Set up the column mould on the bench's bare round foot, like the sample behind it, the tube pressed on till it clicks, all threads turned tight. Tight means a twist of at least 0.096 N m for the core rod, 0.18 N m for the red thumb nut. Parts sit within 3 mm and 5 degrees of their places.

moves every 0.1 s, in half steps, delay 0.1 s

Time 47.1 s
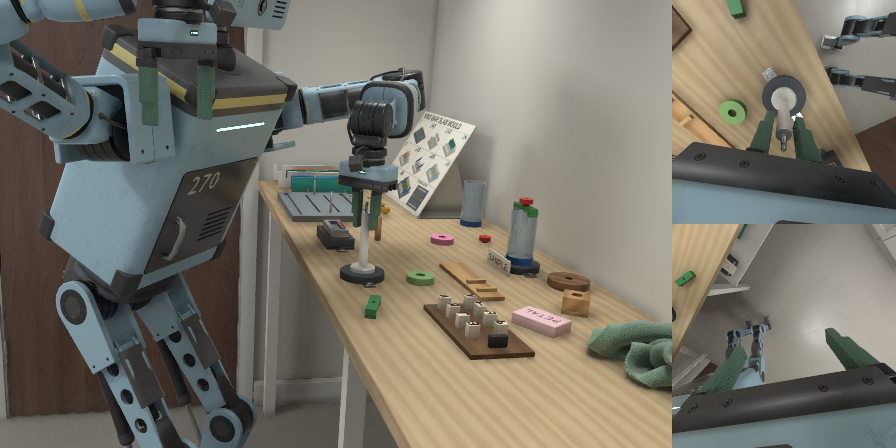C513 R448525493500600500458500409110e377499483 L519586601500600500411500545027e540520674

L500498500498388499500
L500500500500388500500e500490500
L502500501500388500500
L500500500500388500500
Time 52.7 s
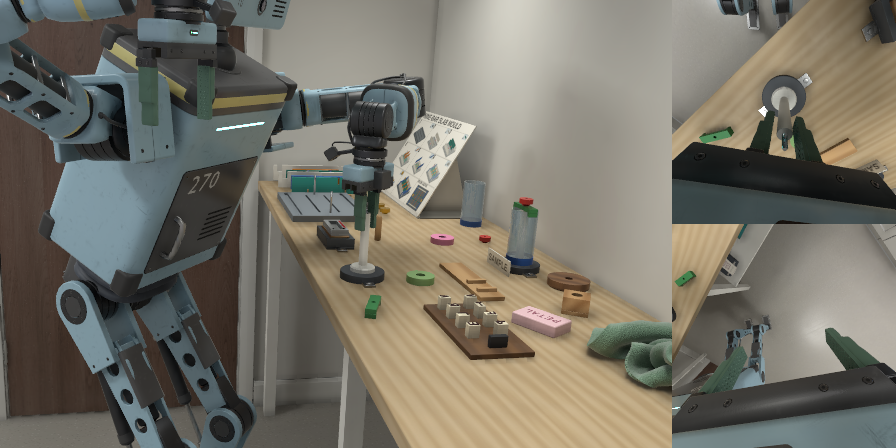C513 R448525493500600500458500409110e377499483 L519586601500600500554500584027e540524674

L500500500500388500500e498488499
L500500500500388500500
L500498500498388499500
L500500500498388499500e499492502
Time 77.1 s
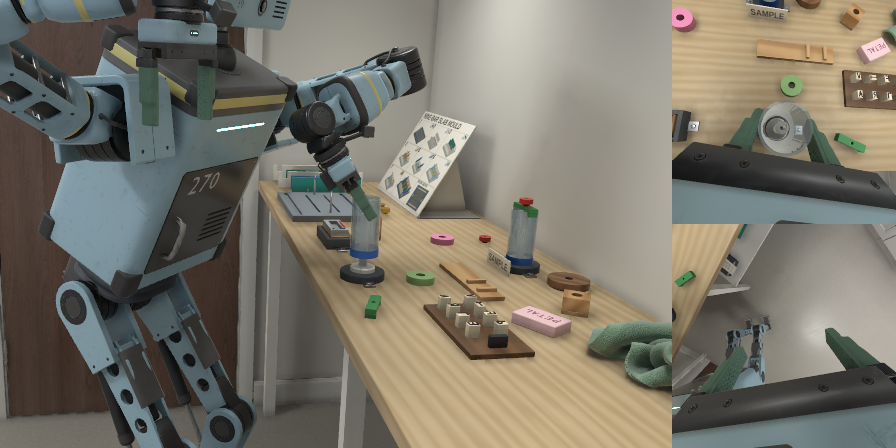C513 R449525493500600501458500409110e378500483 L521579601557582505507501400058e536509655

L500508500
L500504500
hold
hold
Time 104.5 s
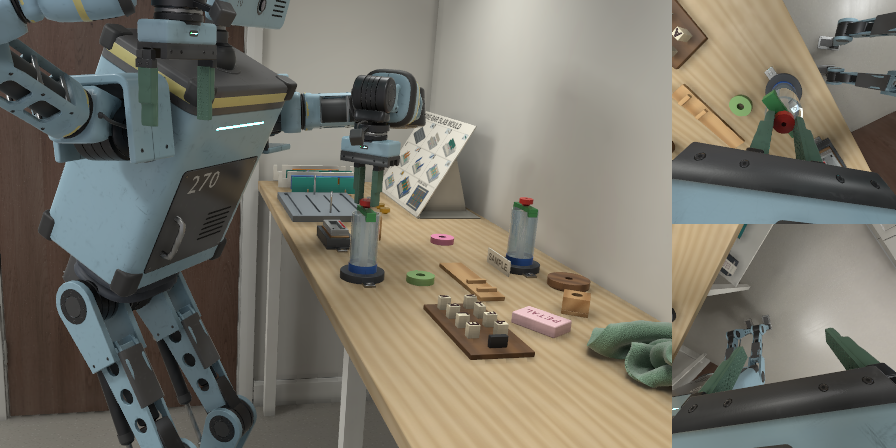C513 R448525493500600501458500409110e377499483 L519574601499600500430500571027e541531673

L502500501500604497500e500504500
L502500501501604498500
L502500501501604498500
L502500501501604498500
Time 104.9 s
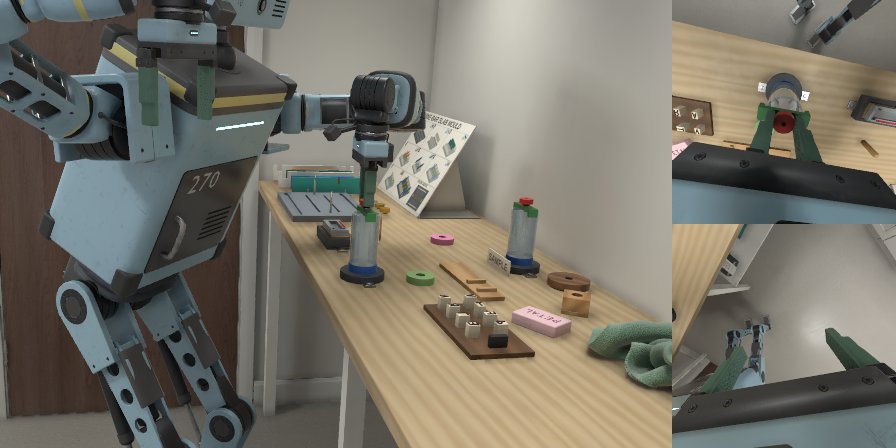C513 R448525493500600501458500409110e377499483 L519574601500600500490500599027e541532673

L502500501501606498500e502506501
L502500501501604498500e500496503
L502500501501604498500e498476503
L502500501501604498500
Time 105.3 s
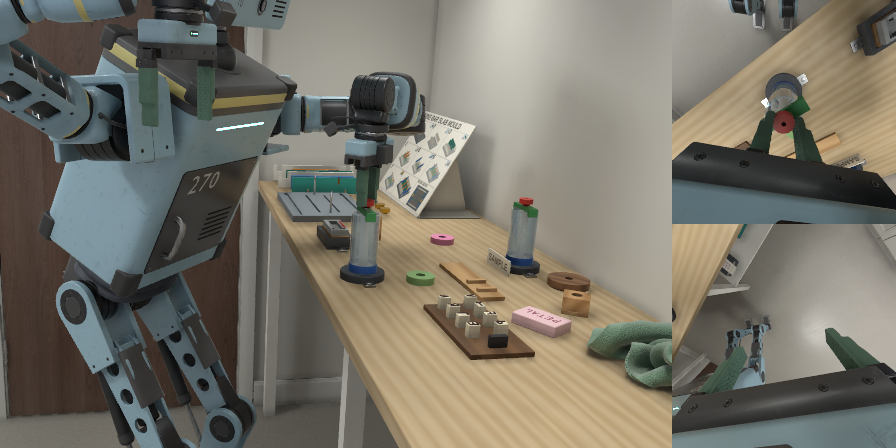C513 R448525493500600501458500409110e377499483 L519574601500600500570500572027e541532674

L502500501501604498500
L503500500501598498500e501506498
L503500500501562498500
L502500501501522498500
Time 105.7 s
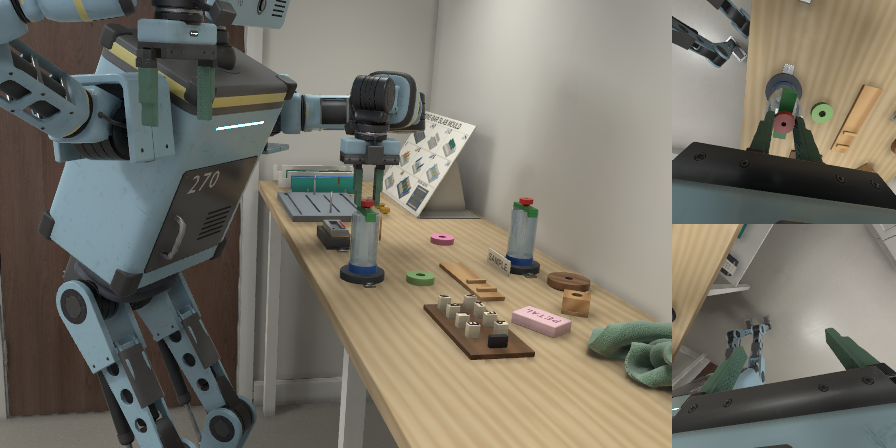C513 R448525493500600501458500409110e377499483 L519574601500600500599500514027e541532674

hold
hold
L500500500501456498512
L500500500501410498500
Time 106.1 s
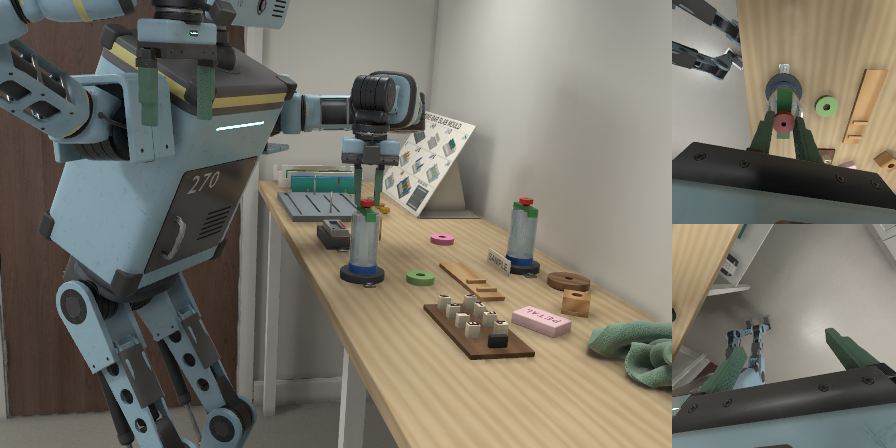C513 R448525493500600501458500409110e377499483 L519574601500600500600500504027e541532674

L500500500500392500500
L500500500498392499500e499486504
L500500500498392499500
L500500500500392500500
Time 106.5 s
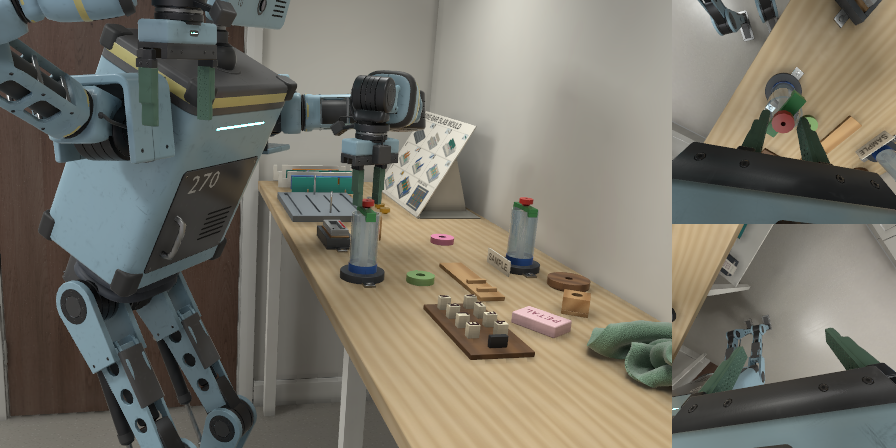C513 R449525493500600501458500409110e378500483 L519574601501600500565500576039e541530674

L500500500500392500500
L500500500500392500500e499488502
L500500500498392499500
L500500500498392499500
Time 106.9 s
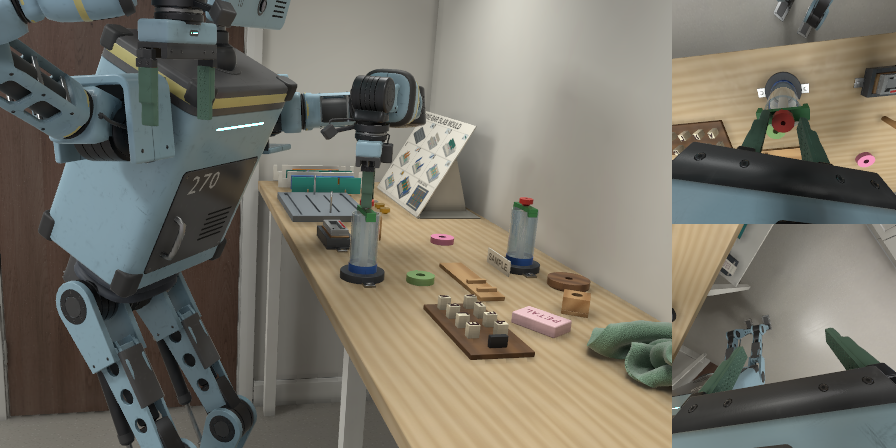C513 R448525493500600501458500409110e377499483 L519574601500600500490500600039e541528674

L500500500499392502500e498486503
L500500500499392502500
L501500498498392499500
L500500500498392499500
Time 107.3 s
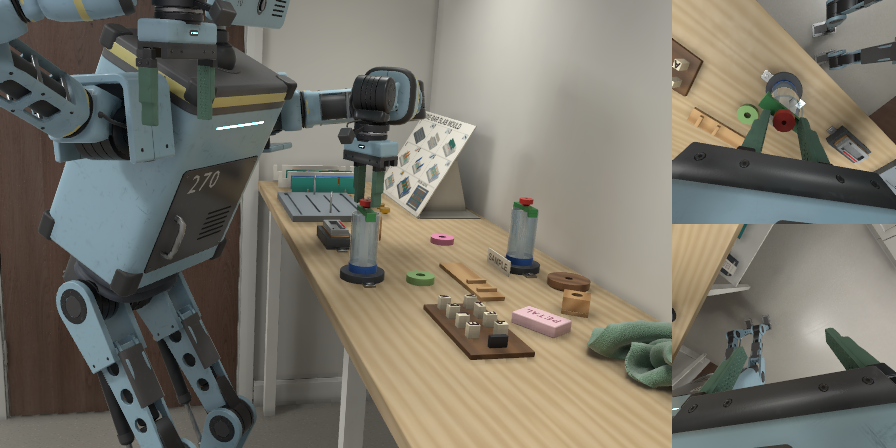C513 R448525493500600501458500409110e377499483 L519574601500600500428500570039e540526675

L500500500498394499500e498484503
L500500500500394500500
L500500500500392500500
L500500500499392502500
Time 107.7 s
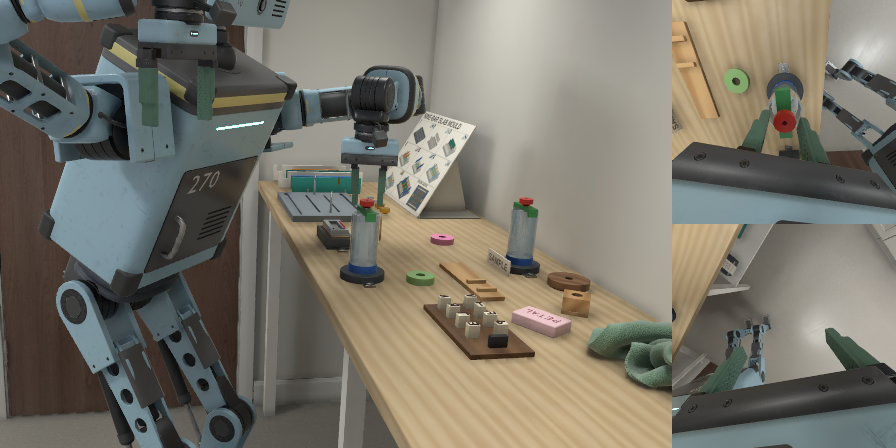C513 R448525493500600501458500409110e377499483 L519574601501600500401501487039e540523675

L500500500497392500500e496484502
L500500500498392499500
L500498500500392500500
L500500500500392500500
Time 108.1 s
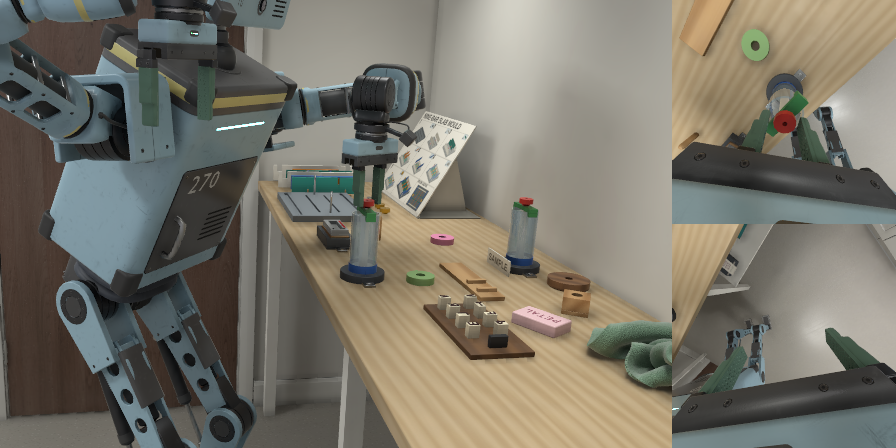C513 R448525493500600501458500409110e377499483 L519574601500600500433500426039e540521675

L500500500500392500500e496480499
L500500500500392500500
L500500500498392499500
L500502500500392500500
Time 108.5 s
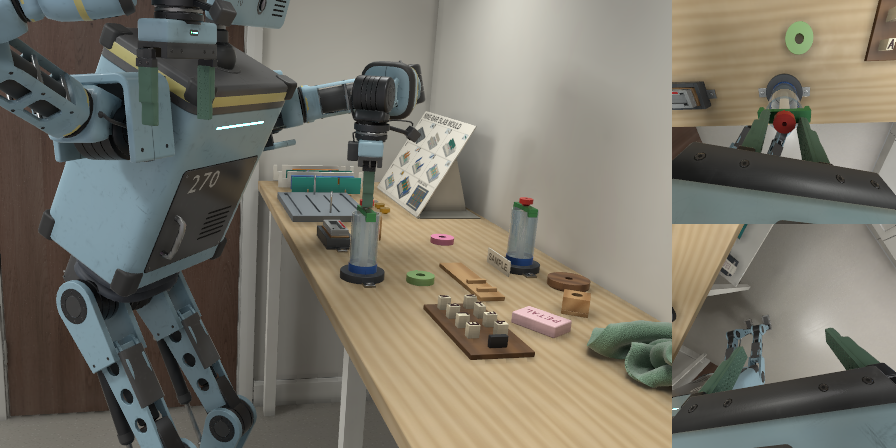C513 R448525493500600501458500409110e377499483 L519574601500600500517500401039e539517675

L500500500500392500500
L501498498498400499483e496484502
L500500500498436499500
L500500500500482500500
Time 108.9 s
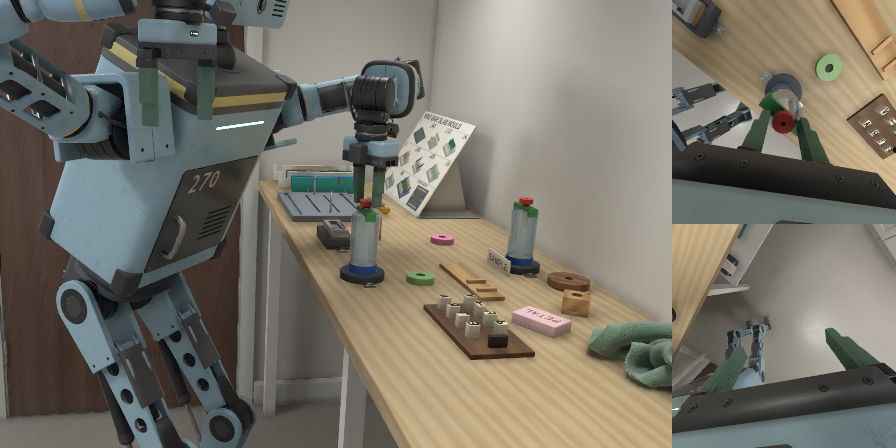C513 R448525493500600501458500409110e377499483 L519574601501600500579499439028e538514676

L501500498502538501500
L501500498502582501500
L500500500500602500494e502508501
L500500500500606500500
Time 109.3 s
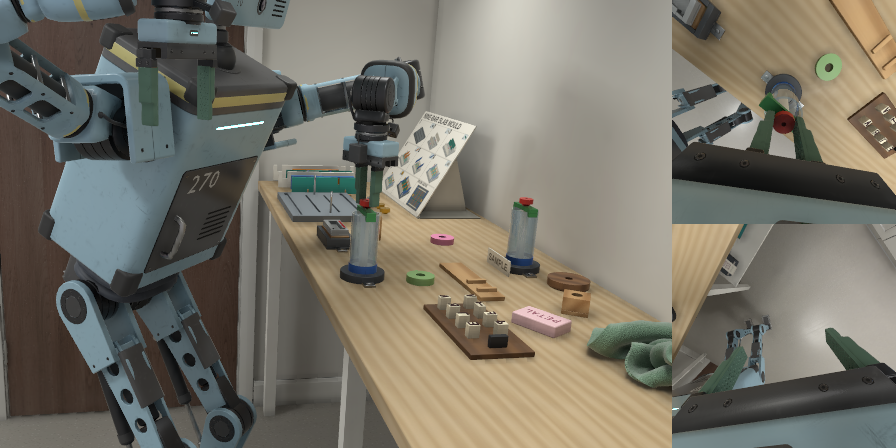C513 R448525493500600501458500409110e377499483 L519574601501600500561500421027e538516675

L500500500502604501500
L500500500502604501500
L500500500502604501500
L499500502503604500500e502510497
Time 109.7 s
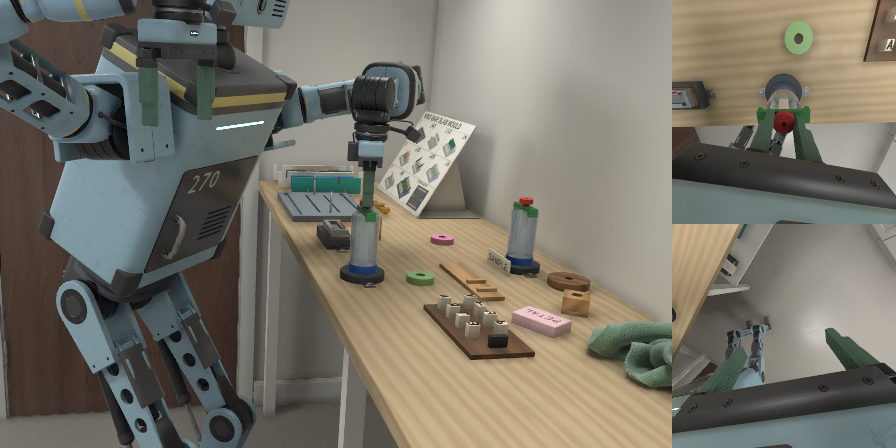C513 R448525493500600501458500409110e377499483 L519574601500600499488499401027e539519675

L499500502503606500500
L499500502503606500500
L500500503503604500500
L500500503503606500500e501504496
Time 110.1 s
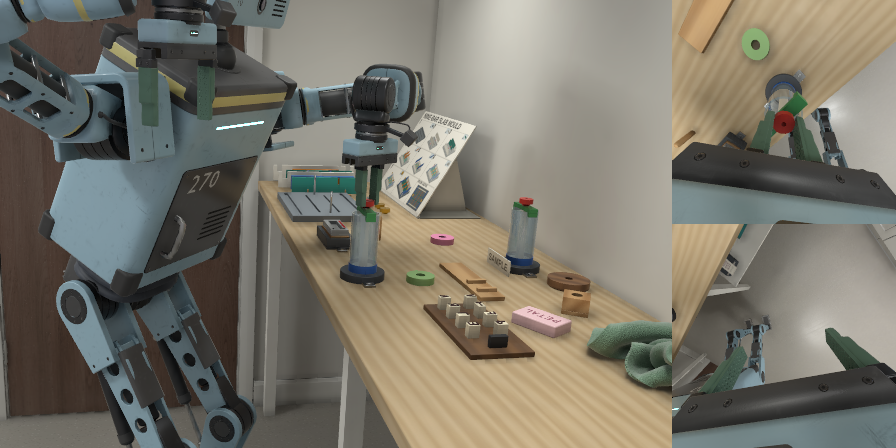C513 R448525493500600501458500409110e377499483 L519574601500600499422499438027e540522675

L500500503501606498500
L500500503502604497500
L502500501502604497500
L502500501501606498500
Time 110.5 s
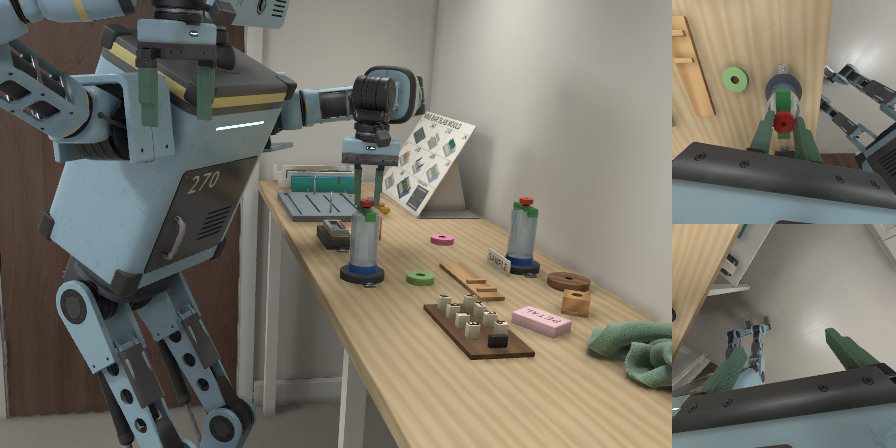C513 R448525493500600501458501409110e377499483 L519574601500600499401500511027e540524675

L503500502501604498500e501508498
L503500502501604498500
L503500502501606498500
L503500502501606498500e501508496
